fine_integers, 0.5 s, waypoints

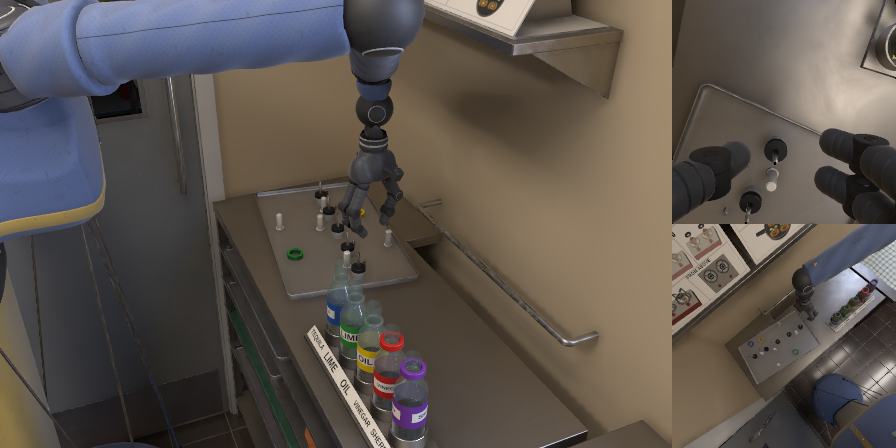R 714 -162 186, -1 -2 -100, -96 -26 1, 49, tips 0 -36 177, 15 35 178, -15 35 178. Base. Camera 197 -1327 919, 30 81 -50, 94 -35 0
71360,-16242,18609,24834,-18965,85,4885,0,-3643,17659,1517,3534,17808,-1517,3450,17779,0,0,0

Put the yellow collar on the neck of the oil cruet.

77295,2230,12218,27005,-15873,108,4817,0,-3594,17652,1517,3581,17804,-1517,3459,17773,1,1,-2
